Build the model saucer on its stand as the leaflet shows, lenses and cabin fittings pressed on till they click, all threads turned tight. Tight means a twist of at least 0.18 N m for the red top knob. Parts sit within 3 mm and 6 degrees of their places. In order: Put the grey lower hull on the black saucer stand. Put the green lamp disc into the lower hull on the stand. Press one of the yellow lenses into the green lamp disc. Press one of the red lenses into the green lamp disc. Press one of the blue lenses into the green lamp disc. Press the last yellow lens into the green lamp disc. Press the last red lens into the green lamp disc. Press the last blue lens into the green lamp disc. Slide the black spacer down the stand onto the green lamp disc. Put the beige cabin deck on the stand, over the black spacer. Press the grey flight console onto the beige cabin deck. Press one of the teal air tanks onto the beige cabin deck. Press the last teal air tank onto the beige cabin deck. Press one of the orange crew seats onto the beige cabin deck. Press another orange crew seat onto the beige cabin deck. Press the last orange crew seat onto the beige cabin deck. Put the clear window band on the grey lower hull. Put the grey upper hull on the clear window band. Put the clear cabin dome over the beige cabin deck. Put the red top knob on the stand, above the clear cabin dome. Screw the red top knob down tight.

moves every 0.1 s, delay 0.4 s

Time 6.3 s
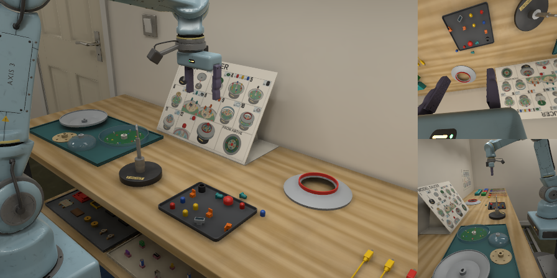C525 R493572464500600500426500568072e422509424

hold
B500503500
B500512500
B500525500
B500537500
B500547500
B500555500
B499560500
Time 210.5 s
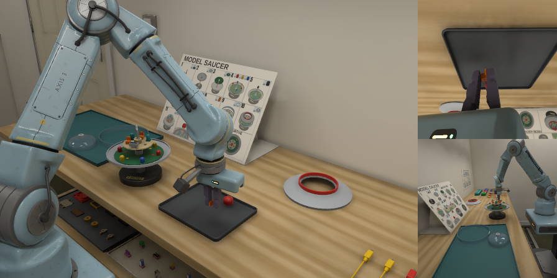C525 R503633437500600503413499549011e445526449

R471487528485521520500e506516514
R471487529487521521500e512512508
R472487530489521523500e518509502
R472487531490521524500e521507498
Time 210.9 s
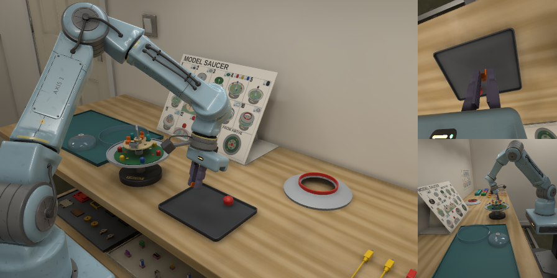C525 R491626449473593477434499575011e435536464

R472486532492521524500e522504495
R472486533495521525500e523501492
R473487533497521526500
R474489533498521525500e525497486
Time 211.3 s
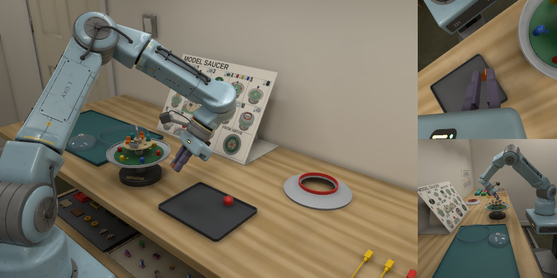C525 R480620460443577473457500590011e438541468

R477491531500519523500e524497484
R480493527501517520500e521498486
R486496520501513515500e515499490
R490497514502509510500e511500493
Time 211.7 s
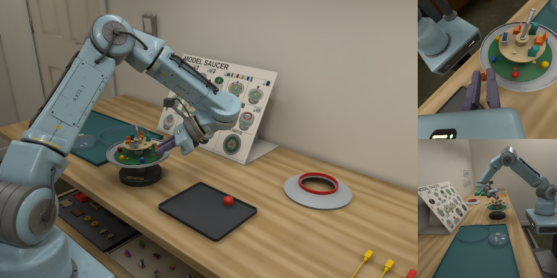C525 R466614475411545491490500600011e447542466

R495498508502506506500e508500495
R498499504501503504500e505499496
R499500502e503500498
hold
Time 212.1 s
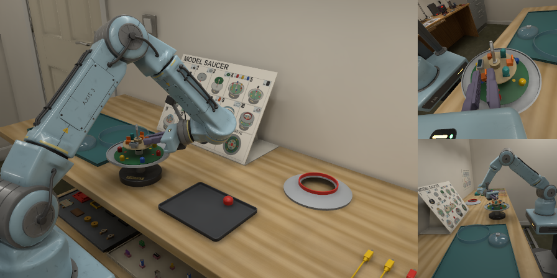C525 R459612485403522512512500599011e455541461

hold
R500500500500501500500
R500500500
hold
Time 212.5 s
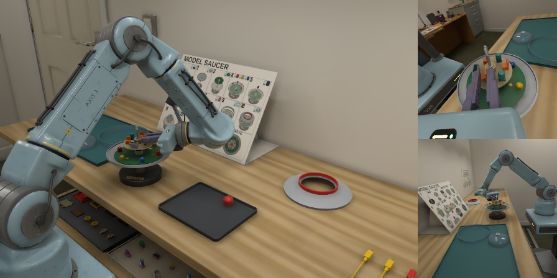C525 R457611487403516515516500599011e457541459

hold
R501501499500501500500
R501502499500503500500e503500498
R500504500e504500497
R500504500e504501498
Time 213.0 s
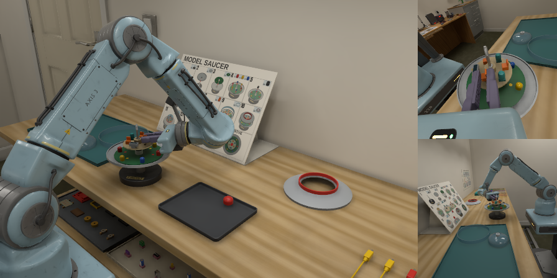C525 R457611487403517516516500599011e457541459

R500504500
R500503500
R500502500
hold
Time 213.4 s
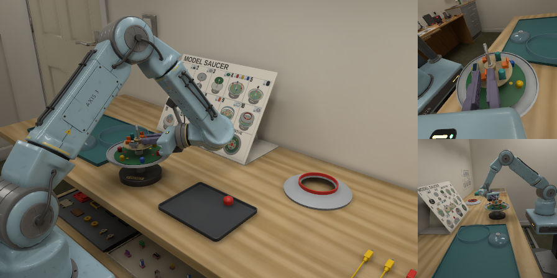C525 R457612487403516519519500598011e458541458

hold
R501502500502500504500
R501503499505500507500
R501504499504500506500
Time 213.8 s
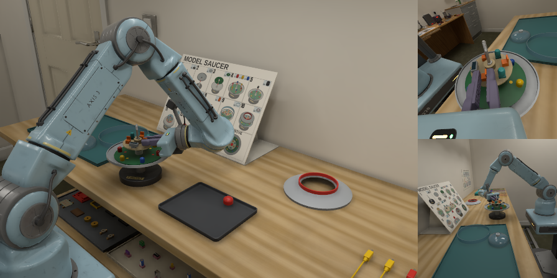C525 R458613487403516519519500598011e459542458

R500506499502500503500
R500507500
R500508499
hold
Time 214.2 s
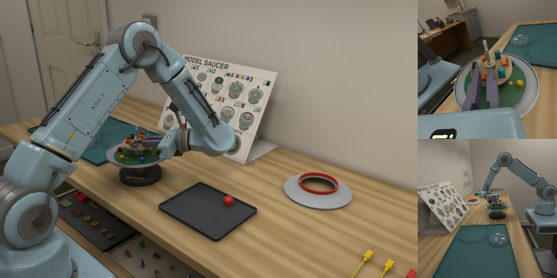C525 R458613487402509520519497598011e462543457

hold
R500507499500499498500
hold
hold
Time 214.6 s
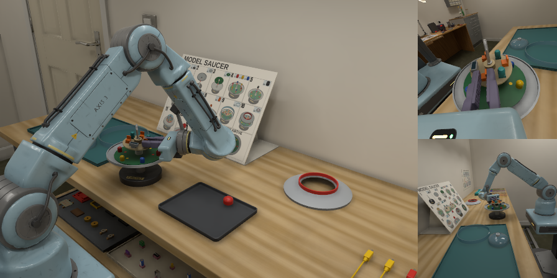C525 R458614487402505520520496598011e465544457

R500503500498498495500
R500500500496497492500
R500499500496498492500
R500498500497499494500
hold
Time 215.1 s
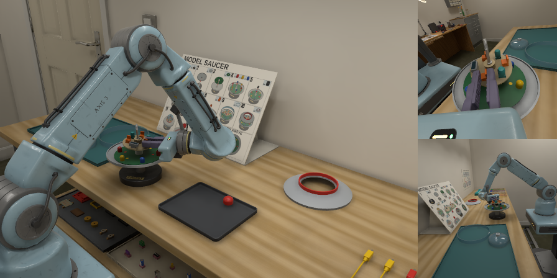C525 R458614487402505520520496598011e465545457

hold
hold
hold
hold
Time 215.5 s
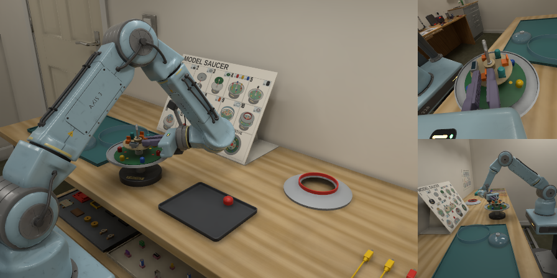C525 R458613487403516517517499599011e460542458

R500500500500500500510
R500500500500500500509
hold
hold
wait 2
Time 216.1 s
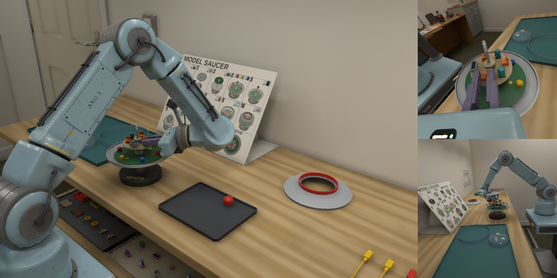C525 R458613487403516516517500599013e459542458

R500494500
R500486501
R499474502499500499500
R496465505499499496500
R491467511499497489500e472475489
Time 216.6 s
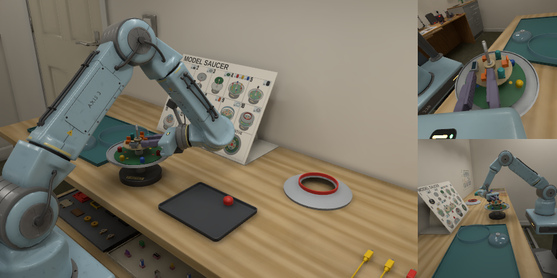C525 R458613487403516516517500599020e459542458

R486477520497496482500e462479498
R479493530497495476500e457486506
R474506538497494472500e456491509
R474517541497494470500e455498514
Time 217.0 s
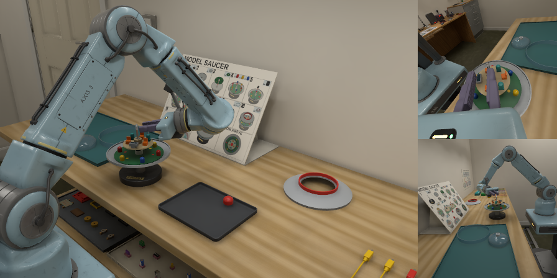C525 R457603488403519516516500599020e455535453

R475522541498495470500e451503518
R474527541499494469500
R476531541500494468500
R477535540501494467500
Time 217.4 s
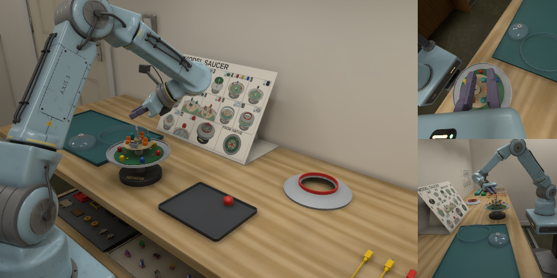C525 R447599502417555506507500600020e438528455

R478538537501494468500
R484538531501494471500
R489537524502495474500e452527516
R493530515502496480500e460524511
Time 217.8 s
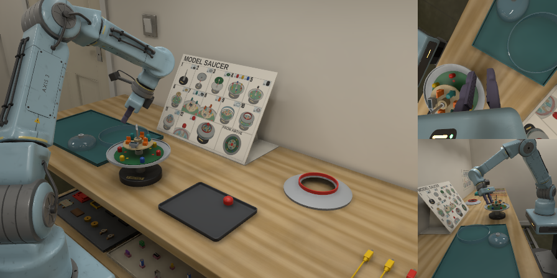C525 R437611520450587499498500600020e417532463

R496522509501497486500e473518507
R500514504501499491500
R500508502501499495500
R500504500
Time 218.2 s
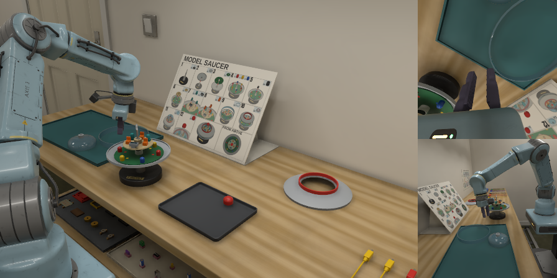C525 R430627532488599499489500599020e395542471

hold
hold
hold
hold
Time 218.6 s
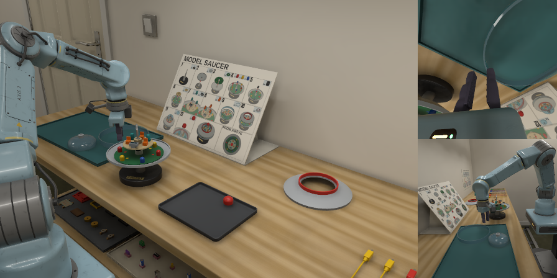C525 R429632534500600500487500599020e387547473

R500506499
R501513499
R501517500
R500517500499500500500
R500513498
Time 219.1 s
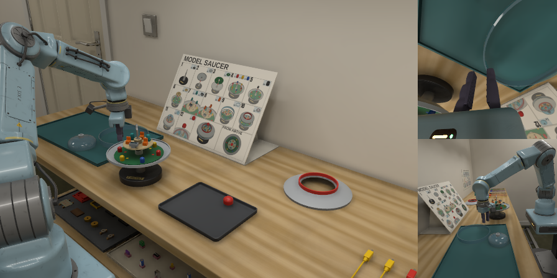C525 R429632534500600500487500599020e387547473

R501507498
hold
R500501500
R500500500500500500480
